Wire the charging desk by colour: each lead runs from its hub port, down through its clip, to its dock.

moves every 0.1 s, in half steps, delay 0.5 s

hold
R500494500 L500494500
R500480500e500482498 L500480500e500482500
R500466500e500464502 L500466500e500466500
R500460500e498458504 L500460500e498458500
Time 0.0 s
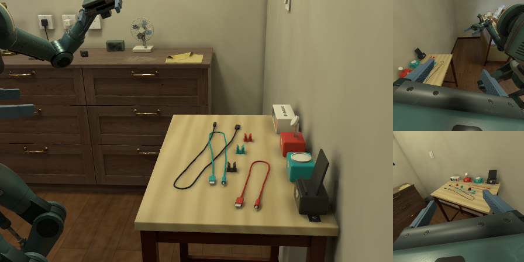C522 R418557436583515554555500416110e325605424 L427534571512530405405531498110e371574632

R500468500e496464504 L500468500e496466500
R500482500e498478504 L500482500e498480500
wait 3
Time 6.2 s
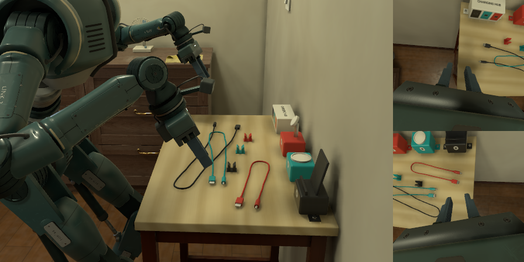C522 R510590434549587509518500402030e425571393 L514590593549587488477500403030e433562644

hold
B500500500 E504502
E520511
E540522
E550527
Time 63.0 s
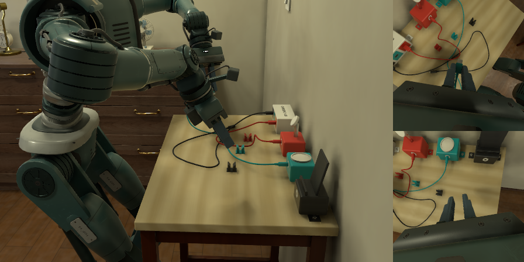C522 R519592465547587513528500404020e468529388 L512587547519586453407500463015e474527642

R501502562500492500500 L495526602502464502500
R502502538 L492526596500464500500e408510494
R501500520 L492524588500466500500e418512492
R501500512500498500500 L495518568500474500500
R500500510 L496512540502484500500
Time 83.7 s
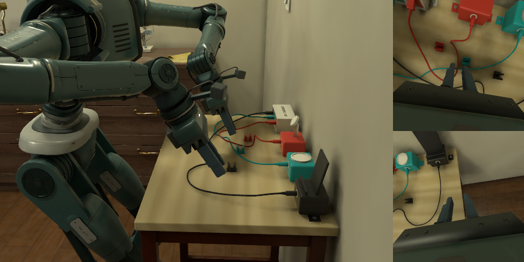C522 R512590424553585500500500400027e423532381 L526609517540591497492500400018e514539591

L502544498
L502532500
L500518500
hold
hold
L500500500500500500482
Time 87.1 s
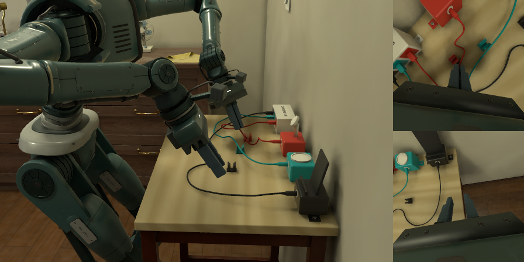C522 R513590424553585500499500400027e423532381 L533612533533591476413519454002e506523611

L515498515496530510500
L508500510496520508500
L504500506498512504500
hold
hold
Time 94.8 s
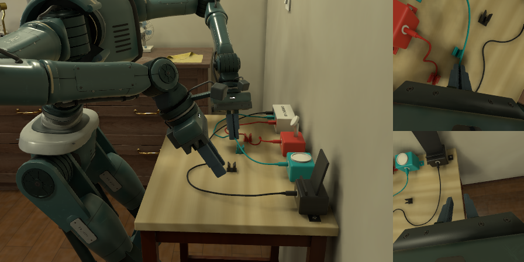C522 R512590424553585500499500400027e423532381 L528614519506592462401501486003e510526604

L508504500510512500500
hold
L500502500502502500500
hold
hold
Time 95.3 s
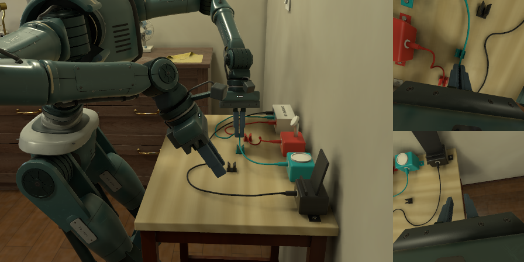C522 R513590424553585500499500400027e423532381 L531614519499597477400500505003e513524594

L502512502506500500500
L502526504512500499500e507498472
L500530498510500500500
L500526492
L497520488
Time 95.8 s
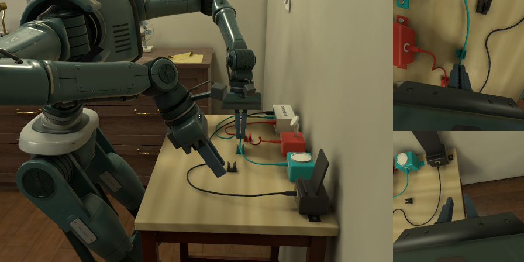C522 R512590424553585500499500400027e423532381 L531614519498598479400500508003e514524593

L497514488
L500508492
L500504496
hold
hold
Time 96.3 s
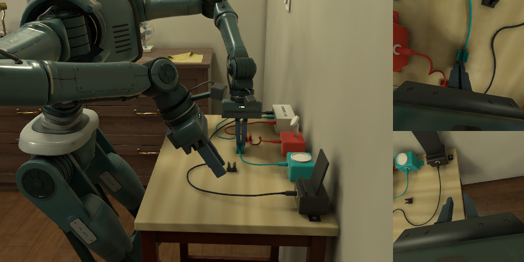C522 R513590424553585500499500400027e423532381 L531621518499599486400500508003e515526587

L500504496498500500525
hold
hold
hold
hold
hold
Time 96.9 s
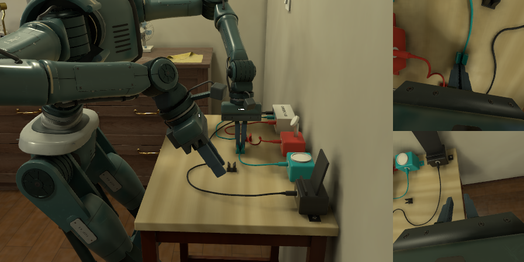C522 R512590424553585500499500400027e423532381 L531622517499599486400500508007e515527586

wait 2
L506500500
L504482500
R500500500 L500462500496500500500
L490452502486500501500
L480454505476500501500
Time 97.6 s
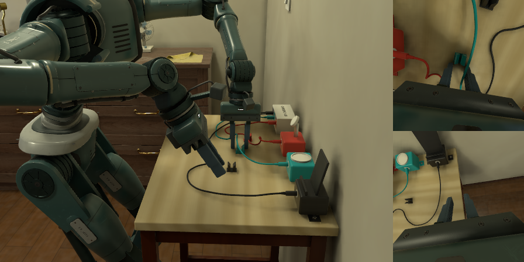C522 R512590424553585500499500400027e423532381 L530621517498599486400500508027e515527586

L478458505470500501500
L478466505470500503500
L482476503476500503500
L488486503484500501500
L494494500492500500500
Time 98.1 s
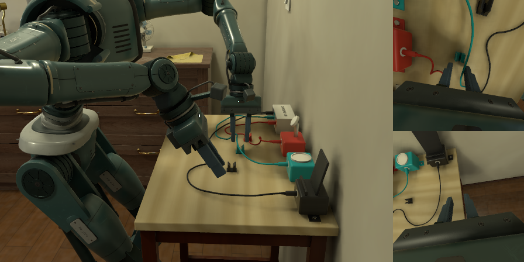C522 R512590424553585500499500400027e423532381 L530614517498598479400500508028e513523594

L498498500
hold
hold
L509500488496500502500
L517500477492500502500
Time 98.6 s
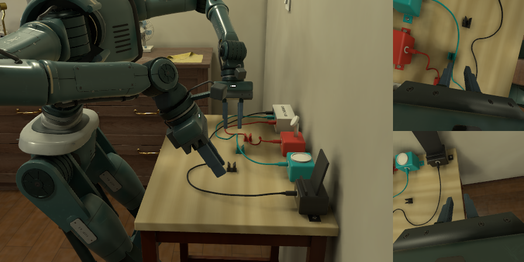C522 R512590424553585500499500400027e423532381 L525606518497591458400501507028e508524606

L517506477494500500500
L511514483496500500500
L506518492
L502520498
hold
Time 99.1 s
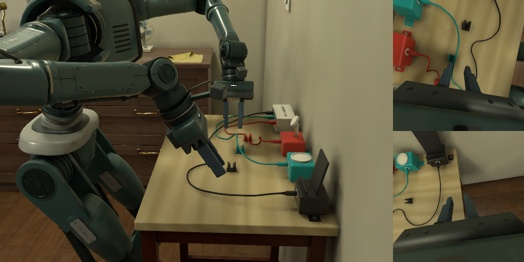C522 R512590424553585500499500400027e423532381 L526606516496590456400500508028e509525606

L500504500
hold
hold
L500500500498500500472
hold
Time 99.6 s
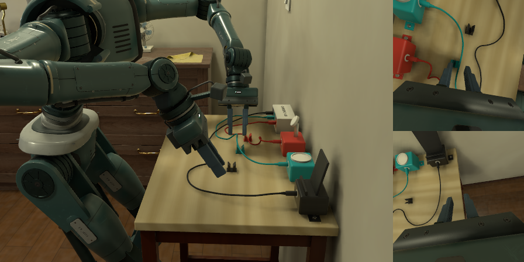C522 R512590424553585500499500400027e423532381 L529610513496589454400500508028e510529603

hold
hold
hold
hold
hold
hold
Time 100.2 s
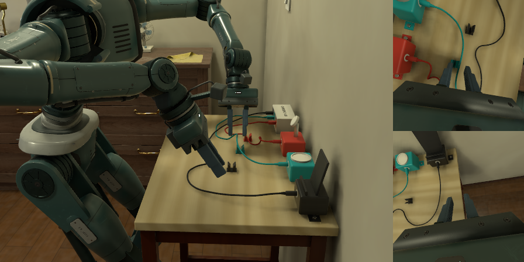C522 R512590424553585500499500400027e423532381 L528610513496588453400500508028e510530604

hold
hold
L504506504512500497500
L508514510524500497500e516472457
L511520512532500499500e518470449
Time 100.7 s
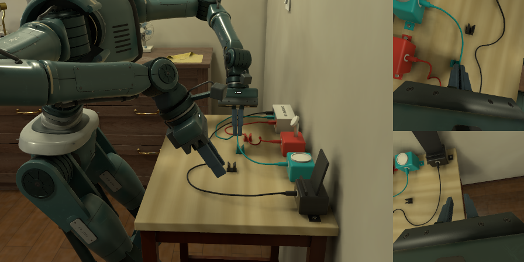C522 R512590424553585500499500400027e423532381 L528610513496588453400500508002e510530604

L511520512532500499500
L508514510524500497500
L506506508516500497500
hold
hold
L500502500
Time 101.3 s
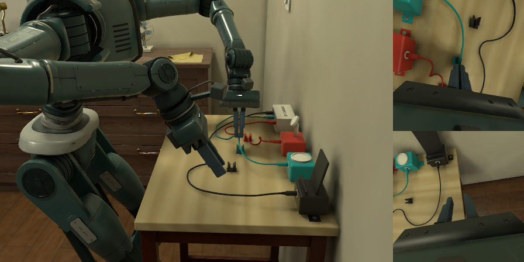C522 R512590424553585500499500400027e423532381 L530614515497595470400500508002e513525594

hold
L500500500502500500500
L500502500510500500500
L498508500516500499500
L498518500512500499500
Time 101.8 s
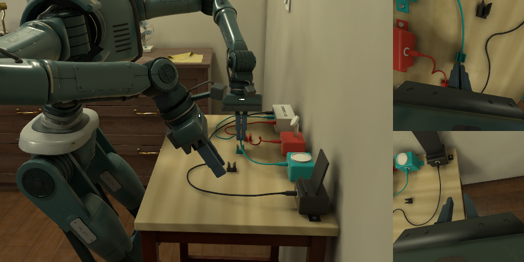C522 R512590424553585500499500400027e423532381 L531615516499598479400500508002e514524591

L500528500508500500500
L500530500
L502524500
hold
L500508500
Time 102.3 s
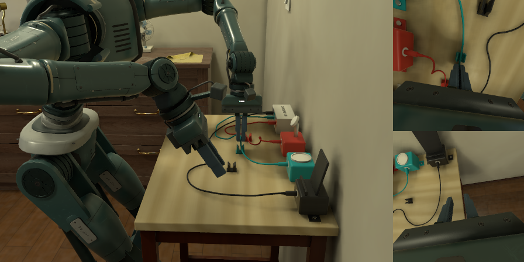C522 R512590424553585500499500400027e423532381 L531616516499599486400500508002e515523587

hold
hold
L498508502500488500500
L496506504500474500500
L494504504500468500500
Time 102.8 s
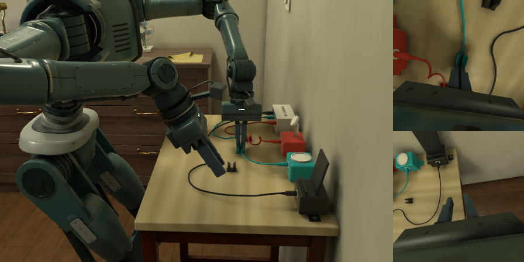C522 R512590424553585500499500400027e423532381 L531621516499599489400500508002e516526584

L492502506502466502500
L492500504502464502500
L492500502500462500500
L494500500500464500500
L494500500500464500500
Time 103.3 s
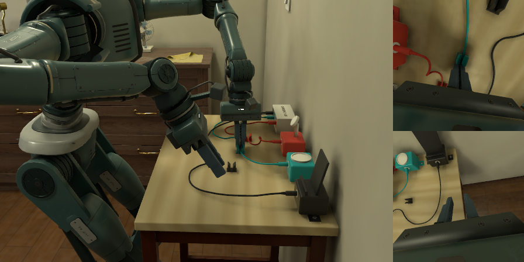C522 R512590424553585500499500400027e423532381 L531621517501599488400500492002e515525584

L494500500500466500500e500488492
L494500500500468500500
L496500500500476502500
L498500500500484500500
hold
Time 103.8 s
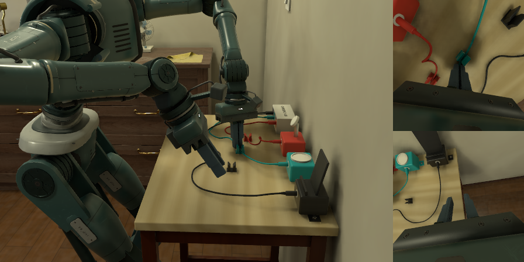C522 R512590424553585500499500400027e423532381 L529621517505599489409500459002e515523584

hold
hold
L500500500500500502520
hold
hold
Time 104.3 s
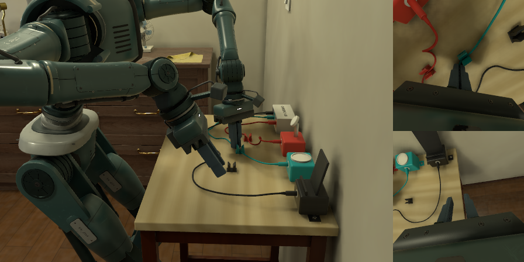C522 R512590424553585500499500400027e423533381 L528621517507599490419500442002e515522583

hold
hold
hold
hold
hold
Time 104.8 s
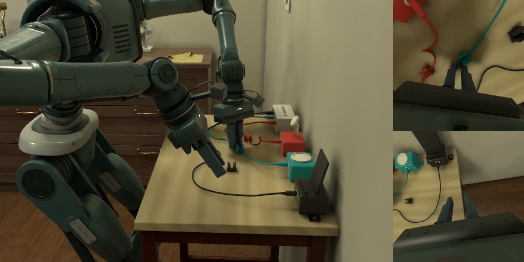C522 R512590424553585500499500400027e423533381 L528621517506599490419500442022e515522583

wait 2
L498490500
L496468502
L492454502496504496500
L484452499490512492500
L480458495482516491500
L476466491477520489500
L473474489477522487500
L473474489477520487500
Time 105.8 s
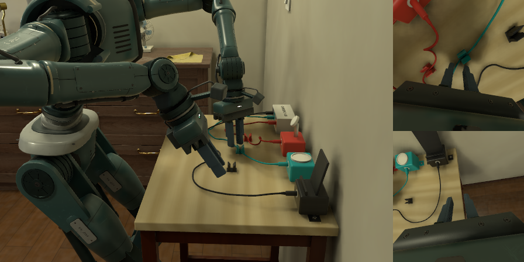C522 R512590424553585500499500400027e423533381 L528616517507599490418500442022e515518585

L478478491480518491500
L484486495486512495500
L492494496494506496500e497496512
Le500494502
L500500500
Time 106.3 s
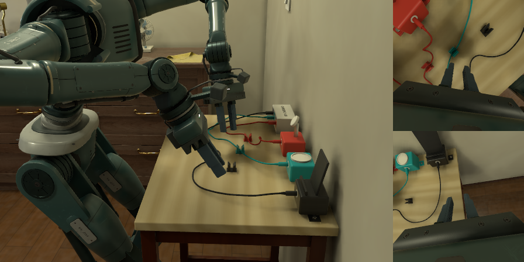C522 R512590424553585500499500400027e423533381 L521606515514594470410500457022e511514597

hold
hold
L496500492498514500497
L491498486498528500500
L491498482500534500500
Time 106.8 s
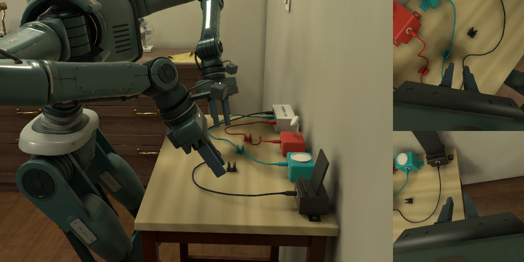C522 R512590424553585500499500400027e423532381 L518603514515591461406501465022e510514600

L491498482500536500500e505488480
L489500482500536500500
L489500482500536500500
L487500483500536500500
L489498484500536500500
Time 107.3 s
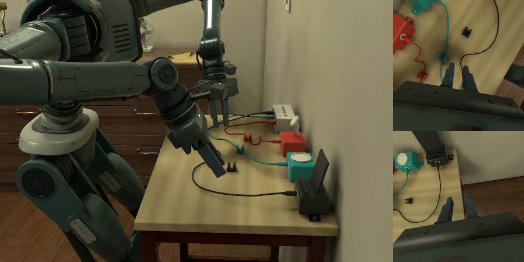C522 R512590424553585500499500400027e423532381 L517603512508591458402500481019e510513598

L489498484500536500500
L487498483500536500500
L487500483500536500500
L489502484500536500500
L491502484500536498500
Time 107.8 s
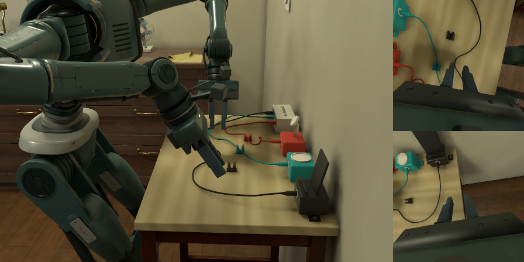C522 R512590424553585500499500400027e423532381 L514603507493591458401500515019e512515595

L489506482500536498500
L487510481500536500500e509522468
L487514481500536500500e508520466
Re500502500 L487522479498536500500e508526462
L487530477498534500500e506530460
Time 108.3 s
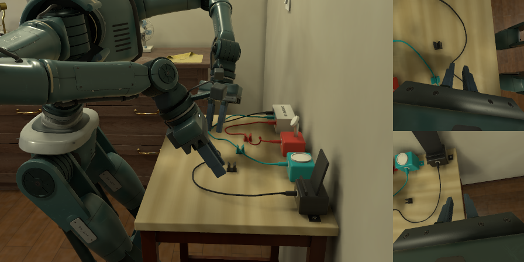C522 R512590424553585500499500400027e423532381 L511603503480591463412500548019e514522591

L489532478500528500500e504532460
L491526482500522500500
L494518490
L498506498500502498500
hold
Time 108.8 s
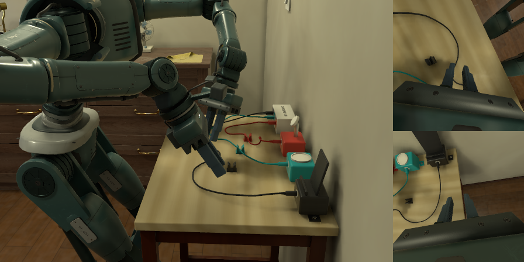C522 R512590424553585500499500400027e423532381 L507609497468590472433500575019e516529581

L502500500500500500500
hold
hold
L496514498500502500500
L494528496500504500500
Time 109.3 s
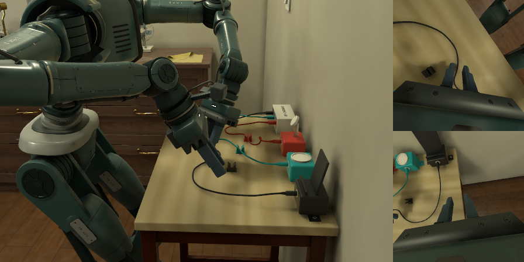C522 R512590424553585500499500400027e423533381 L506612494466591475441500581019e516532577

L496534498
L498536498500502500500
L500528498
L500520500
hold
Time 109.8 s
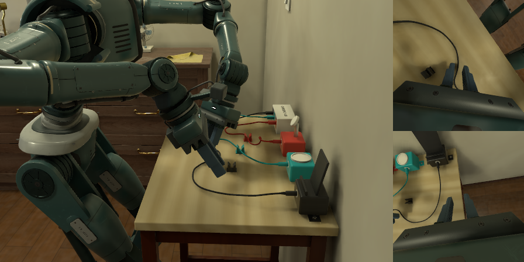C522 R512590424553585500499500400027e423533381 L505615494465591476443500582019e516535575

hold
hold
L500506502500500500480
L500504502
hold
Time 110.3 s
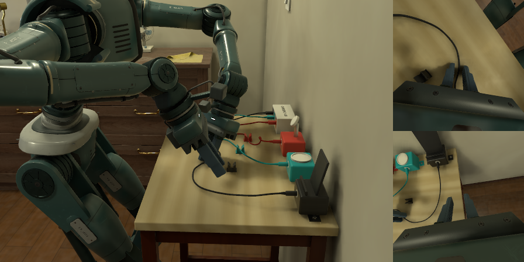C522 R512590424553585500499500400027e423533381 L505621494465590476443500582020e516538574

hold
hold
hold
hold
hold
L506486498502488498500
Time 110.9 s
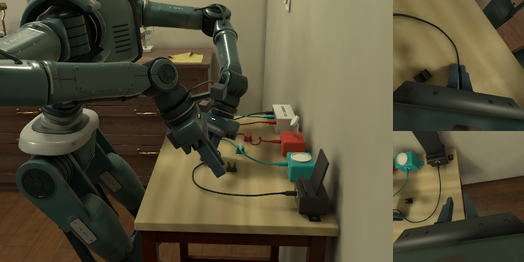C522 R512590424553585500499500400027e423533381 L505621494465590476444500583003e516538574

L510470496506476496500
L512464495508470496500
L516470497508466498500
L520480497506464498500
L520490497506466498500
L522496497508466498500
L524500495508464496500
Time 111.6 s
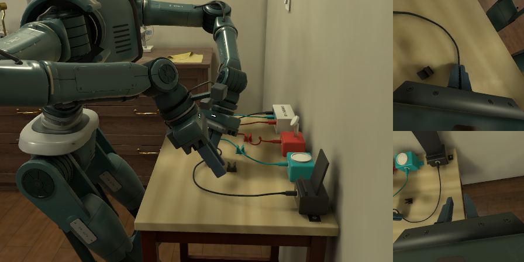C522 R512590424553585500499500400027e423533381 L507617493470592475434499575003e516533575

L524502495508464496500
L522502497508466496500e497472482
L524504497506466496500e497472480
L524502497506464496500e497476482
L524502497508464498500e497482478
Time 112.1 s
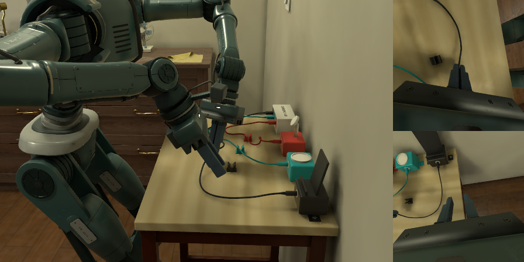C522 R512590424553585500499500400027e423533381 L512613492481594473413497549003e516526573

L522502499508466498500
L518502497506470496500
L516502499506474496500
L510500500504482498500
L506500500502490500500
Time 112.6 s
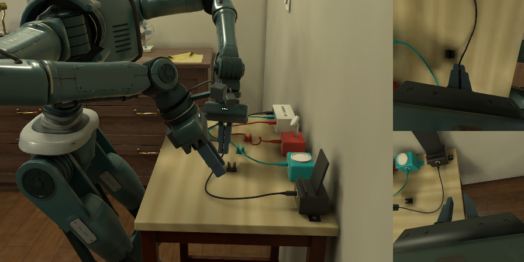C522 R512590424553585500499500400027e423532381 L519614492494597475401498517003e516519568

hold
hold
L500500500
hold
hold
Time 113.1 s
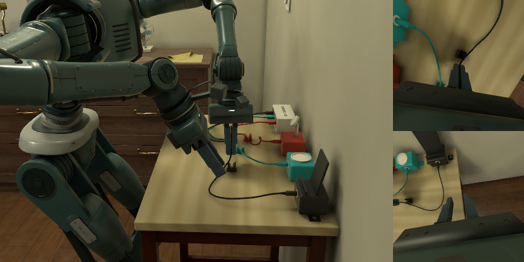C522 R512590424553585500499500400027e423532381 L523614491502598479400500493003e515516563

L504500504500492500500
L508500508500484500500
L511500512500480500500
L511500512500478500500
L508500508500482500500
L504500506500488500500
hold
